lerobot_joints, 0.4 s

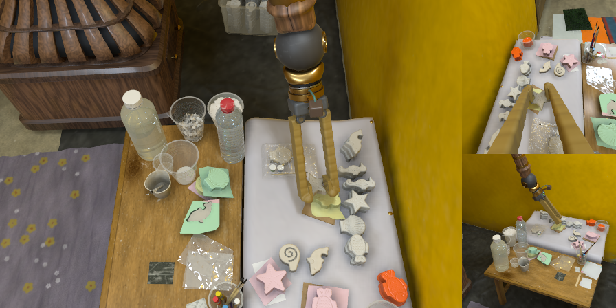R joints 41 62 101 -121 22 -28, 699 -728 94, 14 -54 -83, -97 -26 0, 33. Camera 562 -1152 958, -5 52 -85, 100 0 -6
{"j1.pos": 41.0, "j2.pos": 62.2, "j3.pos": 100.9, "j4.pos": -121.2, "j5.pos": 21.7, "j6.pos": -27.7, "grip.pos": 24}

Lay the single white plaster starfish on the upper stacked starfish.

{"j1.pos": 36.6, "j2.pos": 62.6, "j3.pos": 97.9, "j4.pos": -111.5, "j5.pos": 21.0, "j6.pos": -35.1, "grip.pos": 17}
